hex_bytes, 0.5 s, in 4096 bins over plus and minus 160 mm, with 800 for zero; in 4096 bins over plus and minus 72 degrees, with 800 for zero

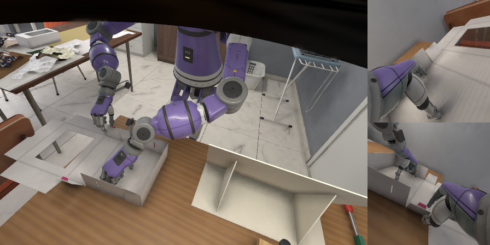R -270 562 572, 14 97 -21, -32 -16 -93, 13, tips 15 27 124, 15 67 125, 6 43 74, -10 40 66. L -181 595 365, -7 99 8, 70 -1 71, 69, tips 13 9 123, 15 -106 123, 6 -43 74, -10 -40 66. Base. Camera 607, 6 66 75, 100 -10 0

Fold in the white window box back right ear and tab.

7DA76B80080080880BDA480080080080080080080080080080080080080080080080080080051281980C803800800800800800800800800800800800800
